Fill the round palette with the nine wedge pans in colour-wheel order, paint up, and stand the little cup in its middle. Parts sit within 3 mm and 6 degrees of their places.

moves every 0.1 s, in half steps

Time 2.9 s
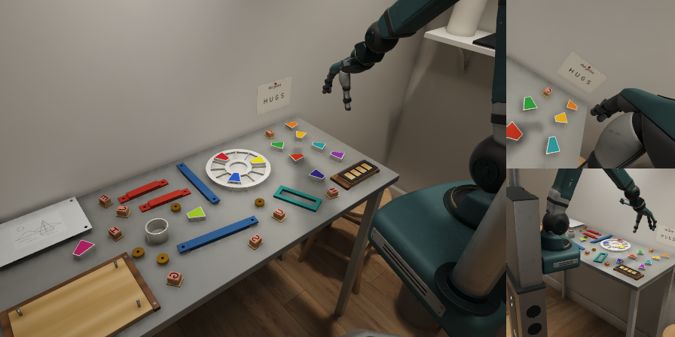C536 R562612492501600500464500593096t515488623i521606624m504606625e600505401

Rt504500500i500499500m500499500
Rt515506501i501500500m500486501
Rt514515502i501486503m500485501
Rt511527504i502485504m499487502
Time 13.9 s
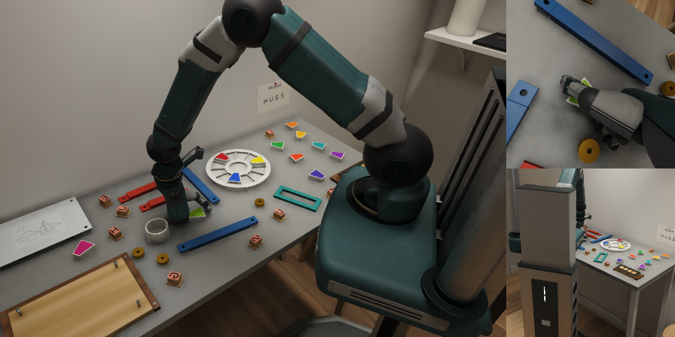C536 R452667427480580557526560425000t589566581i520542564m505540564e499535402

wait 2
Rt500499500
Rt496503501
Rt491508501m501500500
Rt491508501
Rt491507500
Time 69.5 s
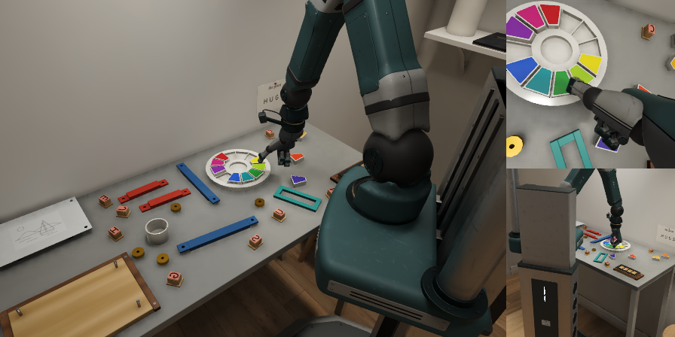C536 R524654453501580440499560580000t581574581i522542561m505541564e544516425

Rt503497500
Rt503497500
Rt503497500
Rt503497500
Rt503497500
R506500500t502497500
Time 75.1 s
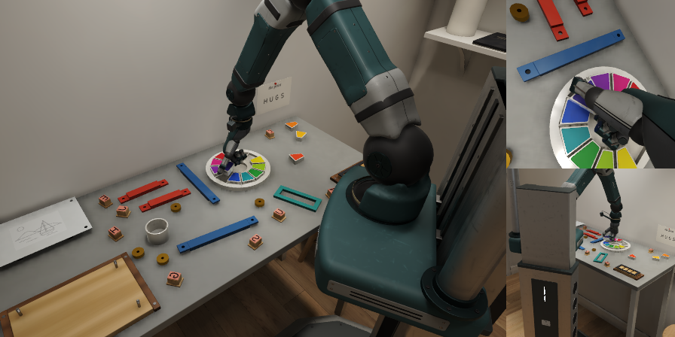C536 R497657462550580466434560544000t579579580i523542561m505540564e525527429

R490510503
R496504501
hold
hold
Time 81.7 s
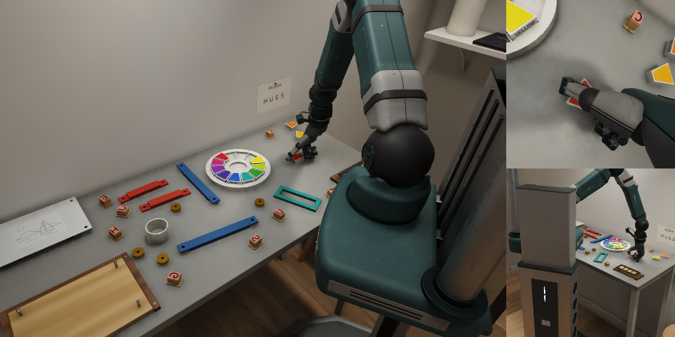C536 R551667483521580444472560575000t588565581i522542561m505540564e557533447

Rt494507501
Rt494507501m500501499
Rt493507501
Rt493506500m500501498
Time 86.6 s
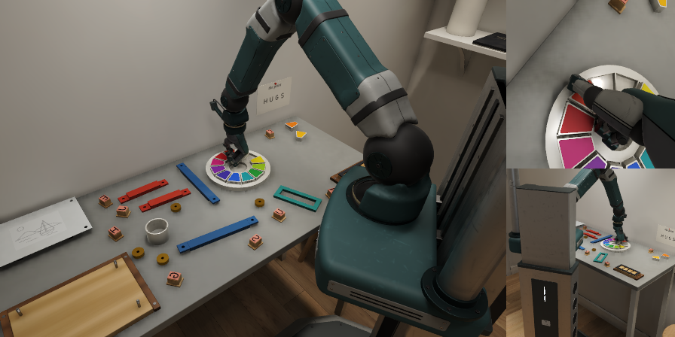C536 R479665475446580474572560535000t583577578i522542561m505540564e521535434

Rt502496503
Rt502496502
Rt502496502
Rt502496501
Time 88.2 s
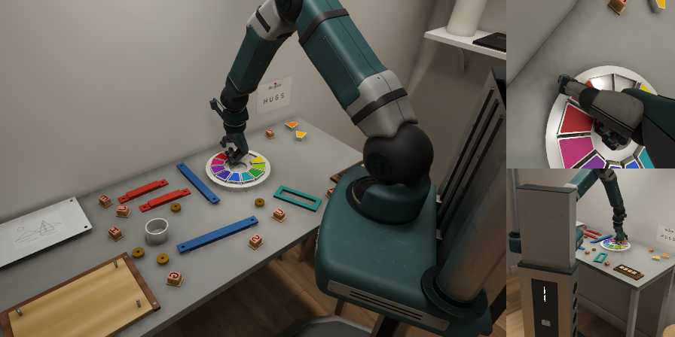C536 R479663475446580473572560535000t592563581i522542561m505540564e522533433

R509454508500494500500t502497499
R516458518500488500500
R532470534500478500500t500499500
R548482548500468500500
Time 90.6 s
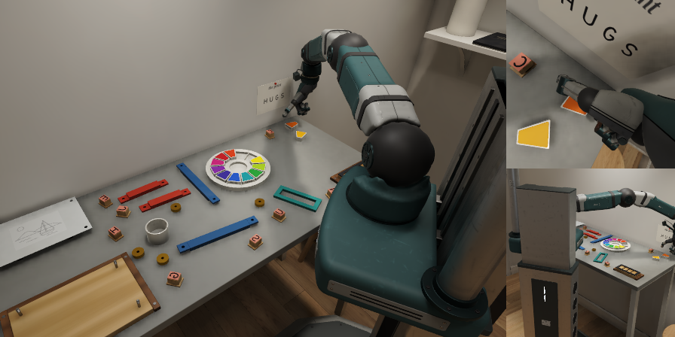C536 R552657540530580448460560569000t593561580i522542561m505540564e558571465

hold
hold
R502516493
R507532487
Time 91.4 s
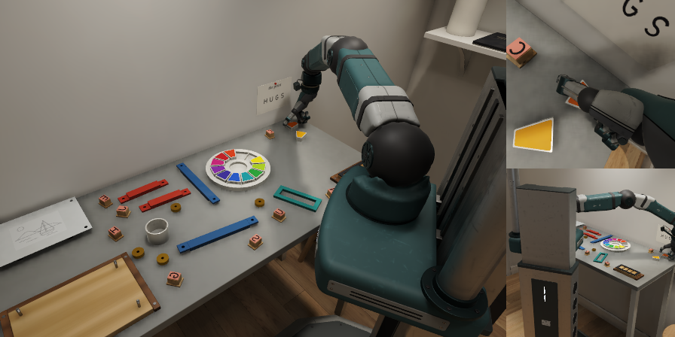C536 R553665538530580448460560569000t593561580i522542561m505540564e558573465

R500514500
hold
R500502500
hold
hold
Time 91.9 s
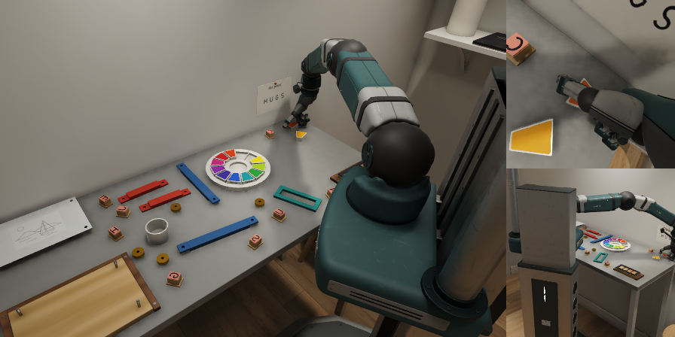C536 R553667538530580448460560569000t593561580i522542561m505540564e558574465

Rt494507502
Rt492507502
Rt492507502
Rt492507501
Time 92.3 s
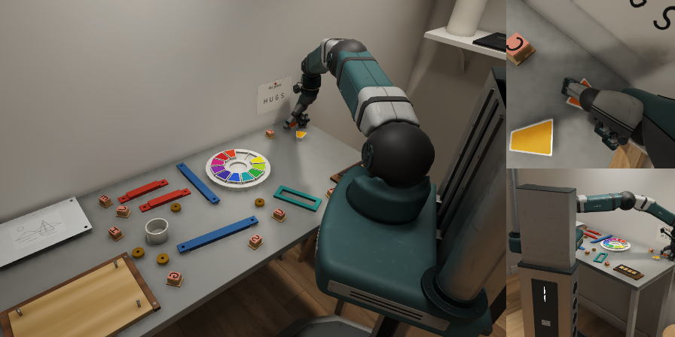C536 R553667538530580448460560569000t585568582i522542561m505540564e558574465

Rt493507500
Rt493507500
Rt494507500
Rt494506500
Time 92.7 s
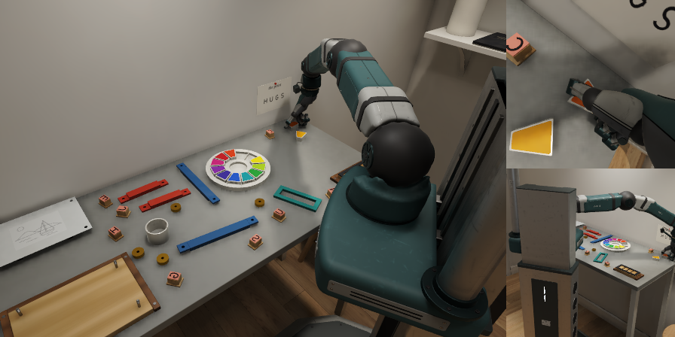C536 R553667538530580448460560569000t580575582i522542561m505540564e558574465

Rt495504500
R500502500t496503500
Rt497502500
hold
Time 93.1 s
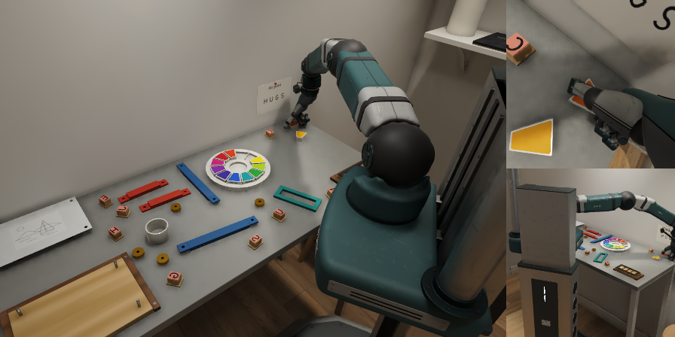C536 R553667538530580448460560569000t579576581i523542561m505540564e558574465

R500498500
R500478500
R497456499
R491442492500506500500
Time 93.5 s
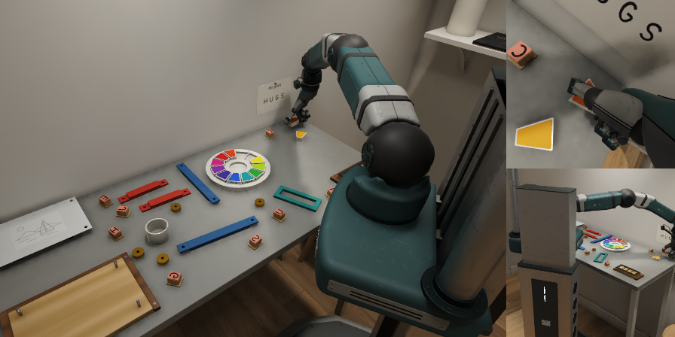C536 R553663538530580448460560569000t579576581i523542561m505540564e558571465

R480444483500516500500
R463458468500532500500
R445472452500548500500
R428486436500562500500
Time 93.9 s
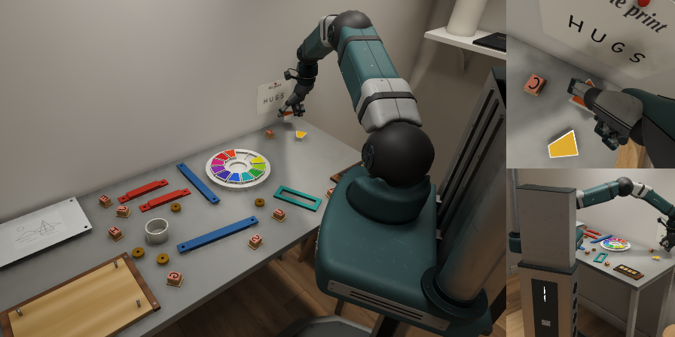C536 R543654530515580442480560578000t579577581i523542561m505540564e555557461

R415494430500572500500
R410500427500576500500
R413500429500578500500
R416500432498578501500
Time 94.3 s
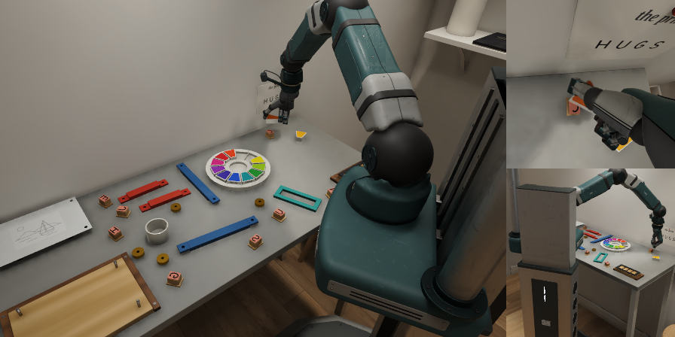C536 R524654515483580443523560577000t579577581i523542561m505540564e548544453

R417498434498576501500
R419498433500574500500
R421500434500574500500
R425500435500574500500
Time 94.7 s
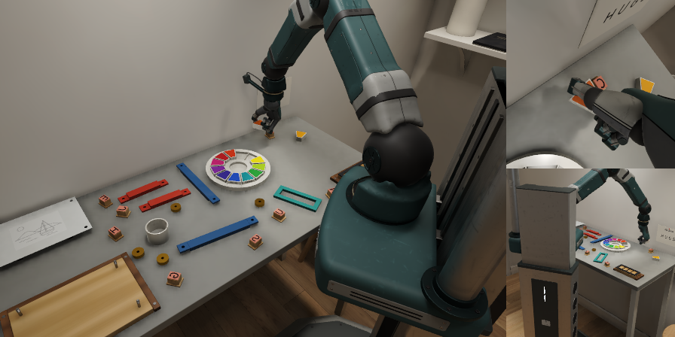C536 R508654504459580456554560559000t579577581i523542561m505540564e540535445

R425500435500572500500
R427500435500570500500
R432500435498570501500
R437502440498566501500
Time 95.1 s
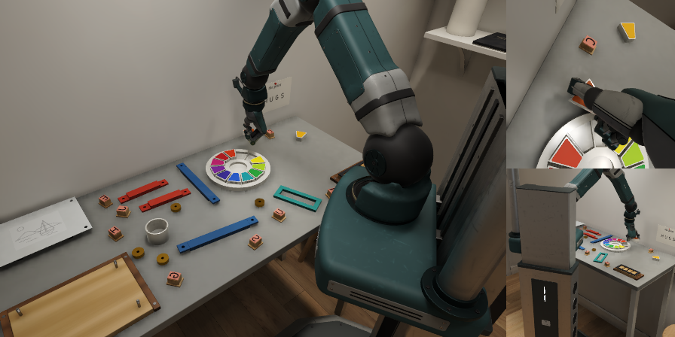C536 R491654490442580485577560520000t579577581i523542561m505540564e532530437

R445506446500558500500
R457516455500546500500
R468520466500534500500
R479522479500522500500
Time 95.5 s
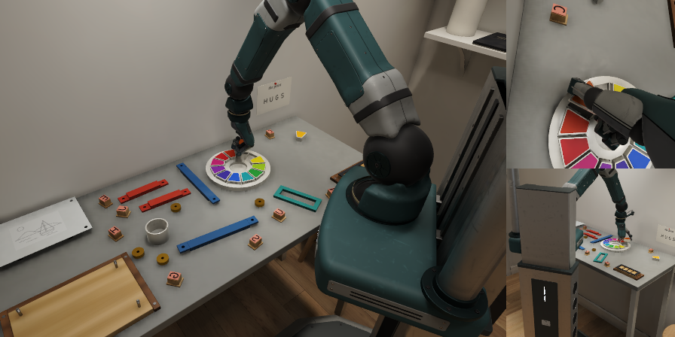C536 R482657482440580504580560496000t579577581i523542561m505540564e526530432

R488518487497514499500
R494510495
R499504498500502500500
hold
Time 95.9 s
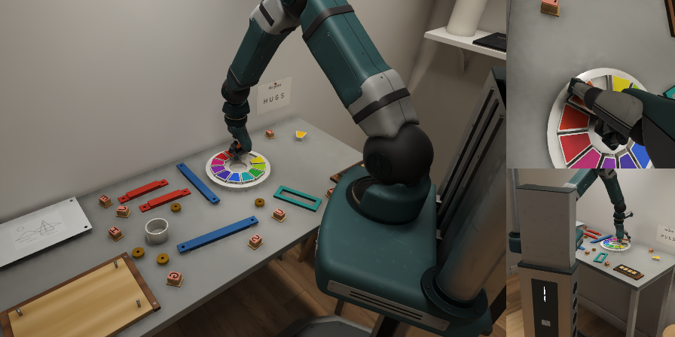C536 R481659481440580506580560492000t579577581i523542561m505540564e524531432

hold
R501506502
R501514502500502500500
R501518502
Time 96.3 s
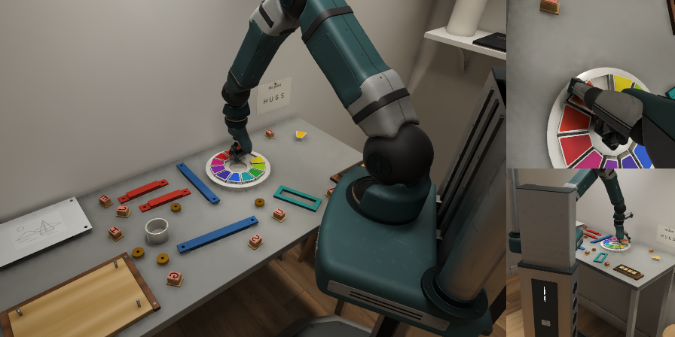C536 R481661481440580506579560491000t579577581i523542561m505540564e523532433

R500516500
R500514500
R500512500
R500510500
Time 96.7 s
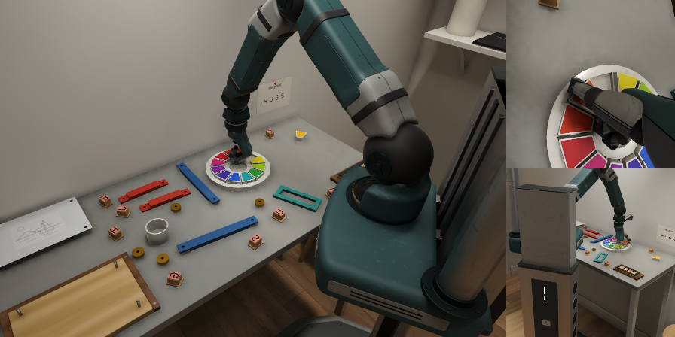C536 R481664481440580506579560491000t579577581i523542561m505540564e522534434

R500508500
hold
hold
Rt507492503
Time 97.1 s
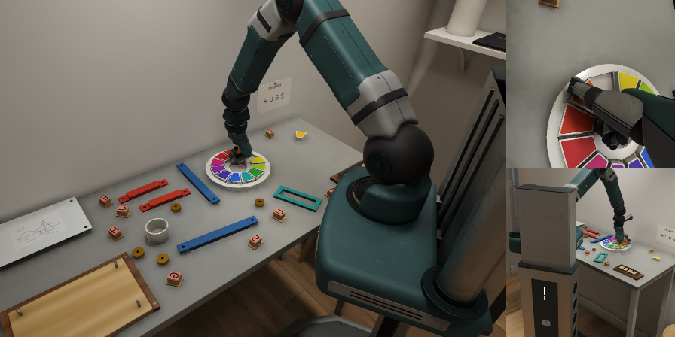C536 R481664481440580507579560491000t579576581i523542561m505540564e522534434

Rt508491503
Rt508491502
Rt504496500
Rt503496499
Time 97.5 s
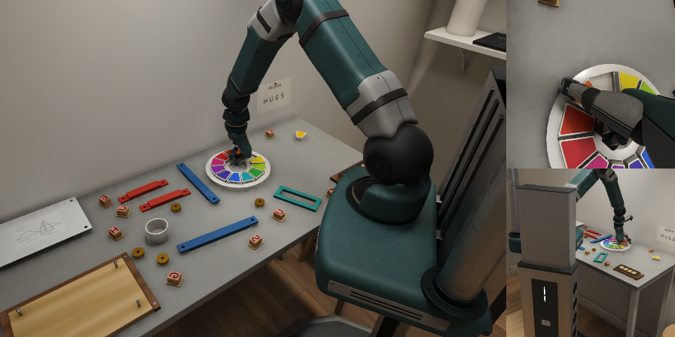C536 R481664481440580506579560491000t588567583i522542561m505540564e522535435

Rt504496499
Rt505495499
Rt505494500
Rt505494500
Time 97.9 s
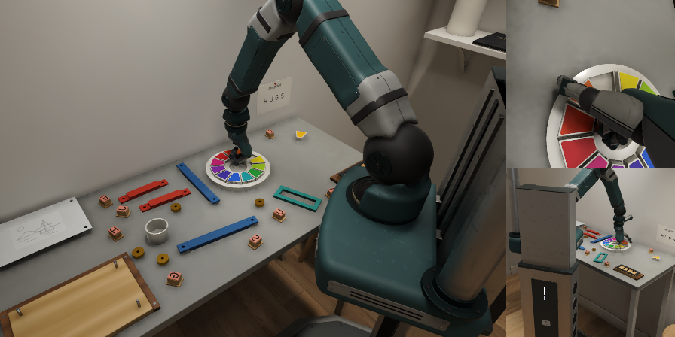C536 R481664481440580506579560491000t593561583i522542561m505540564e522535435

Rt504494500
Rt504494499
Rt503495499
R500498500t503497500
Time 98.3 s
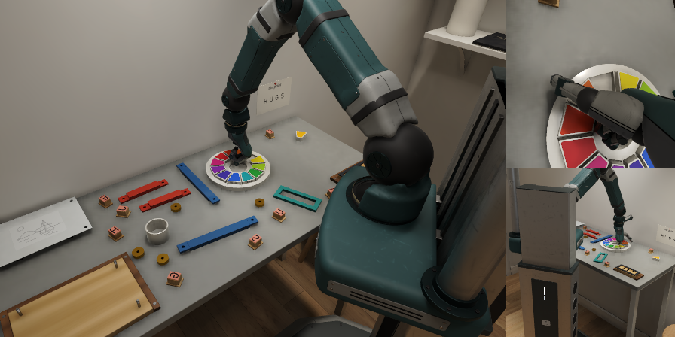C536 R481664481440580506579560491000t597555582i522542561m505540564e522535435

R500482500t502498500
R503466501
R510456505500502500500t499501500
R519456513500504500500t499502500
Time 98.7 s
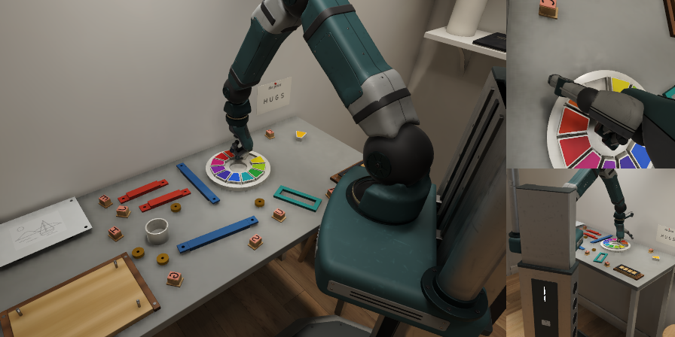C536 R482659481440580507579560491000t599554582i522542561m505540564e524531433

R538466528500506500500
R559480540500510500500t499502500
R577490554500514500500
R588496561500516500500
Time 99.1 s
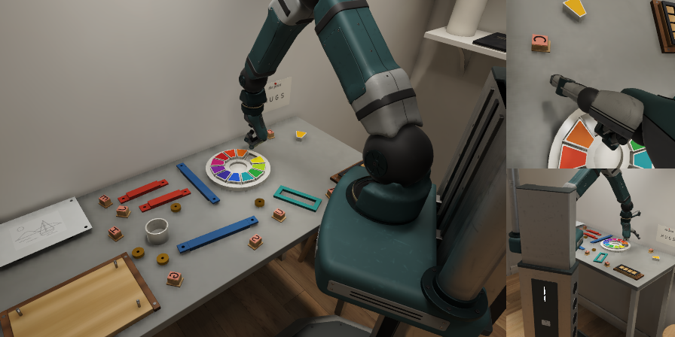C536 R493654489441580511579560486000t597556582i522542561m505540564e531528434

R595500565500518500500
R595502565500518500500
R595500565500516500500
R593500563500516500500
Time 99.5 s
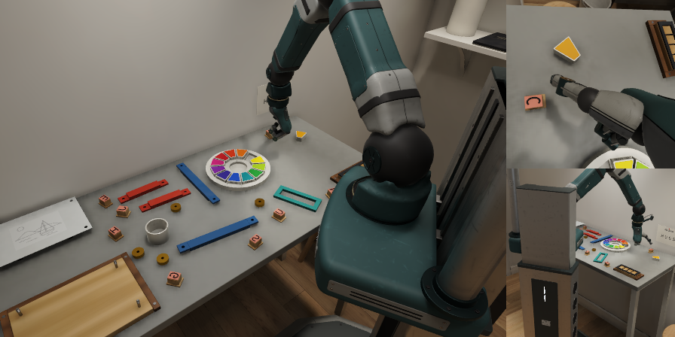C536 R513654503443580518576560476000t597556582i522542561m505540564e541529441

R588502561500514500500
R577506554500512500500
R562510544500510500500
R548514533500508500500
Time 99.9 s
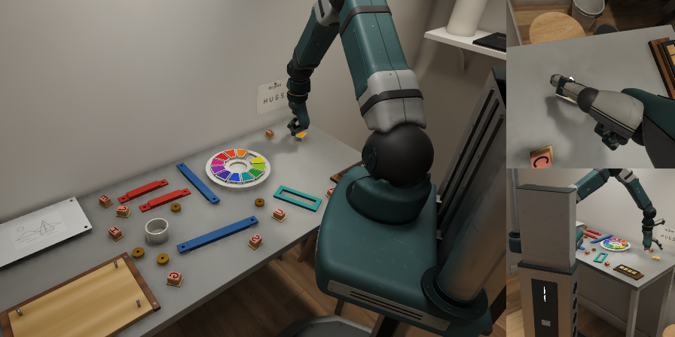C536 R531655515445580523574560469000t597556582i522542561m505540564e549533446

R532512522502506499500
R518510511
R508506504
R503502501500500500500
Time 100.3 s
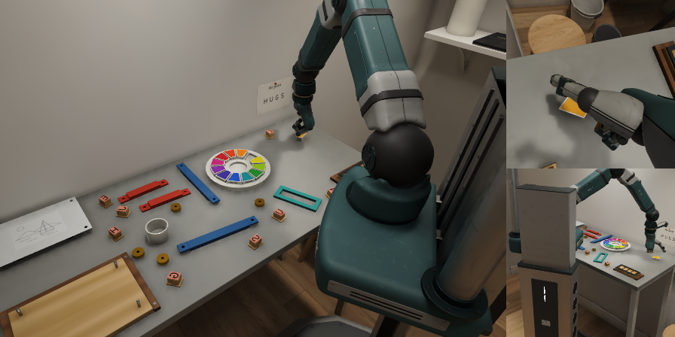C536 R534657517445580524573560468000t597556582i522542561m505540564e552536448

hold
hold
R490518503
R483534505
R483540507
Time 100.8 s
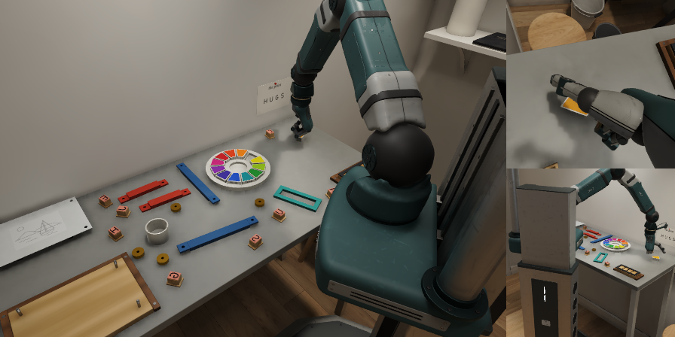C536 R533660518445580524573560468000t597556582i522542561m505540564e551538450

R491534505
R496528501
R499522498
R500512500
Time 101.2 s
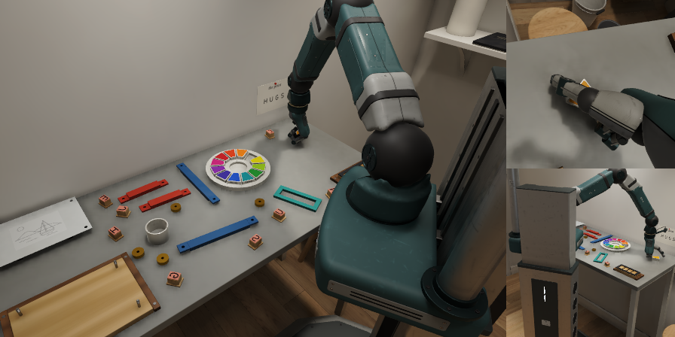C536 R531666519445580524573560468000t597556582i522542561m505540564e549542453

R500508500
hold
hold
hold
Rt492509501
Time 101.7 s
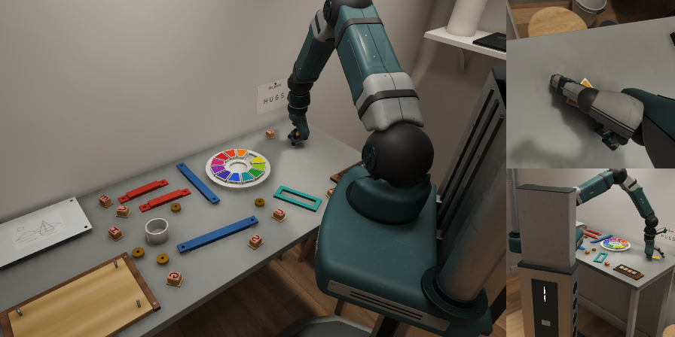C536 R531667519445580524573560468000t597556582i522542561m505540564e549543453

Rm500499500
Rt492509501
Rt492509500
Rt491508500
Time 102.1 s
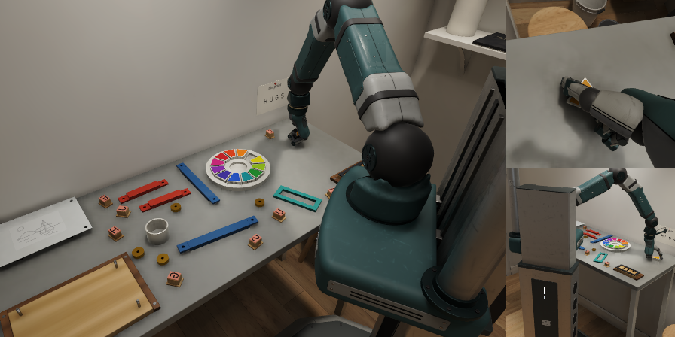C536 R531667519445580524573560468000t587568583i522542561m505539564e549543453

Rt491508500m500501500
Rt491508499
Rt491508499m500502501
Rt491507498m500502501
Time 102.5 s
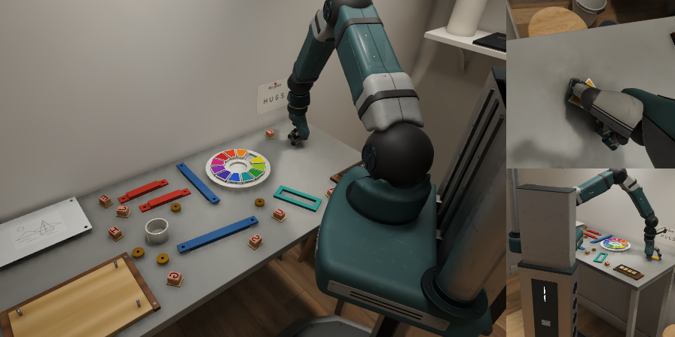C536 R531667519445580524573560468000t580575582i523542561m505541564e549543453

Rt491507498
Rt490507499
Rt490507499m500499501
R500498500t490506499
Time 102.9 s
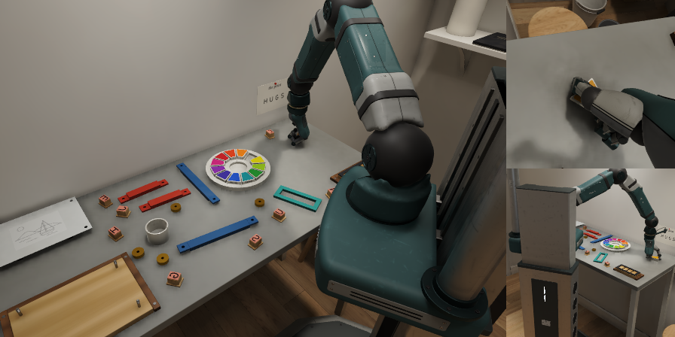C536 R531667519445580524573560468000t578578580i523542561m505541564e549543453

R500480500
R499458498t492504500m500500499
R491442492500502500500
R480442483500504500500
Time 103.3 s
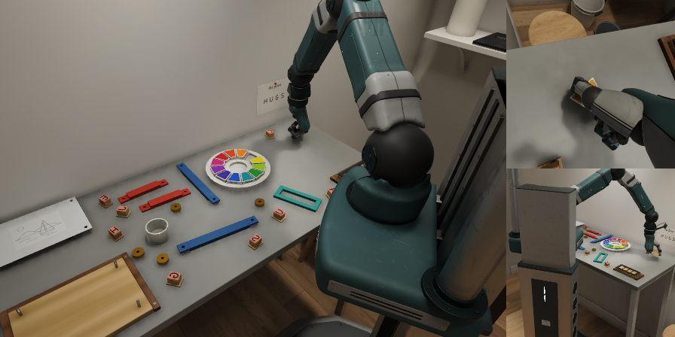C536 R530658518445580525573560467000t577579579i523542561m505541564e550538450

R459458469500506500500
R438474454500508500500
R416488438500510500500
R405494429500512500500
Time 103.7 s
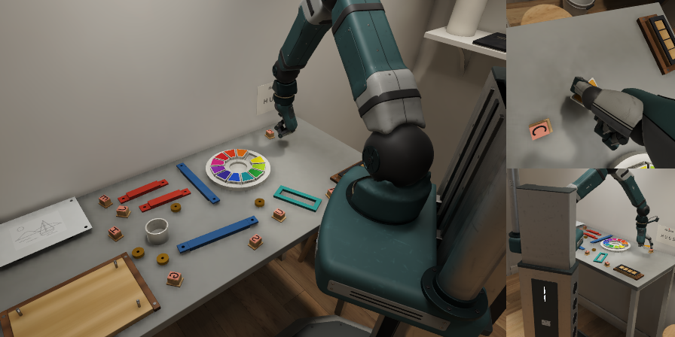C536 R516654507447580529570560463000t577579579i523542561m505541564e544531443

R401500424500512500500
R401500424500512500500
R407504428498510501500
R415506436500508500500
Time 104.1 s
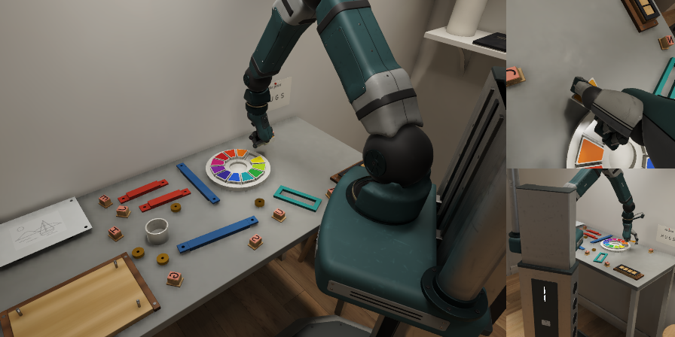C536 R496654492449580533567560457000t577579579i523542561m505541564e533528435

R434514449500506500500
R450520461
R467522475500502500500
R479518486500502500500
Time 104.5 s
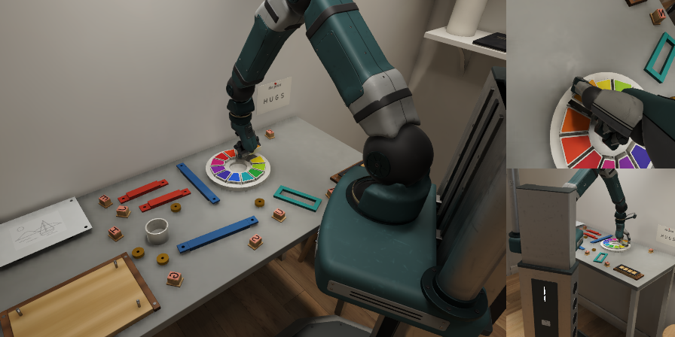C536 R487658485450579535566561455000t577579579i523542561m505541564e526530432

R491512492
hold
hold
hold
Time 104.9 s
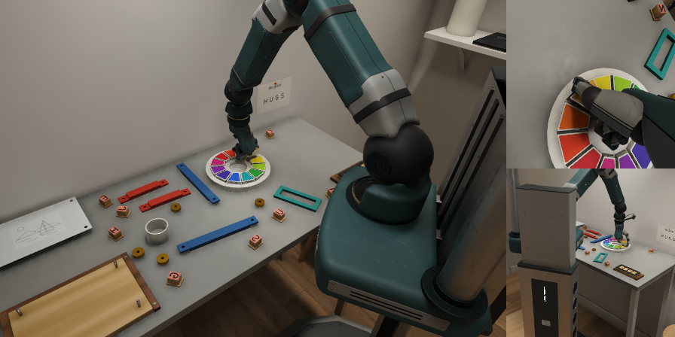C536 R486659485450580535565561455000t578579579i523542561m505541564e525531433

R500508500500496500500
R500516500500492500500
R500518500500492500500
R501516502
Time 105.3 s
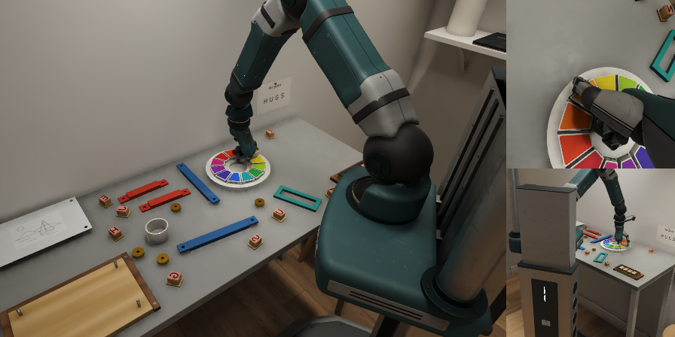C536 R486662484449580532567560458000t578578579i523542561m505541564e524532434

R500512500
R500512500
R500510500
R502508499
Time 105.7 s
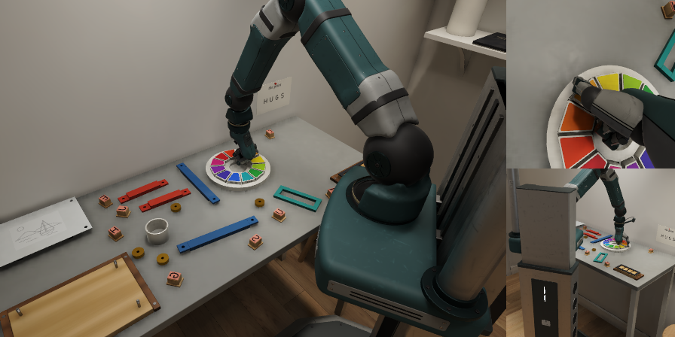C536 R486664485449580532567561458000t578578579i523542561m505541564e523534435

hold
R500502500
hold
hold
Rt508492501
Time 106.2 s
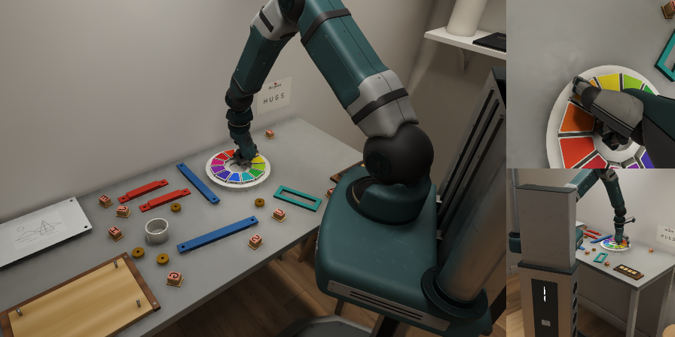C536 R486664485449580532567560458000t578578579i523542561m505541564e523534435

Rt509492501
Rt509492501
Rt509492500
Rt507493500
